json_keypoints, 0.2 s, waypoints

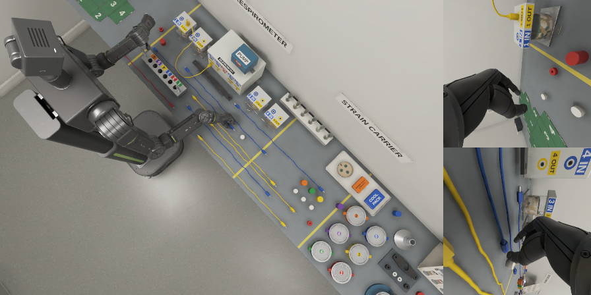R 477 -430 30, 2 -74 -67, 100 3 0, 12, tips 13 22 104, 13 57 105, 5 37 62, -8 34 55, -18 34 49. L 497 277 160, 0 74 -67, -100 -1 -1, 12, tips 12 -22 104, 13 -57 106, 6 -37 62, -8 -34 55, -18 -33 50. Base. Camera 221 -631 1428, 9 10 -99, 74 -67 0
{"right": {"points": [475.1, -341.2, 110.8, 461.5, -430.8, 30.5, 493.4, -429.9, 30.4], "thumb": [12.7, 22.0, 104.5], "index": [13.0, 56.5, 105.1], "middle": [5.3, 36.6, 62.0], "ring": [-8.4, 34.0, 55.1], "little": [-18.3, 33.7, 49.1]}, "left": {"points": [497.3, 188.0, 239.7, 481.1, 277.1, 159.4, 513.5, 277.4, 159.7], "thumb": [12.4, -21.9, 104.3], "index": [12.9, -56.7, 105.7], "middle": [5.6, -37.0, 62.3], "ring": [-8.2, -34.0, 55.2], "little": [-18.1, -33.0, 49.7]}, "base": [0.0, 0.0, 0.000]}

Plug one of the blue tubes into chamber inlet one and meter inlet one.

{"right": {"points": [474.8, -342.2, 89.3, 461.3, -431.6, 8.9, 493.4, -430.6, 8.7], "thumb": [12.1, 22.3, 104.8], "index": [12.8, 56.3, 105.0], "middle": [5.2, 36.6, 61.4], "ring": [-8.4, 34.0, 54.2], "little": [-18.1, 33.7, 49.1]}, "left": {"points": [496.7, 187.8, 239.4, 481.3, 277.2, 159.2, 513.4, 277.4, 159.7], "thumb": [12.5, -22.5, 104.7], "index": [12.9, -56.5, 105.7], "middle": [5.6, -37.0, 62.4], "ring": [-8.3, -33.5, 54.9], "little": [-18.0, -33.1, 49.8]}, "base": [-0.3, -0.1, 0.000]}
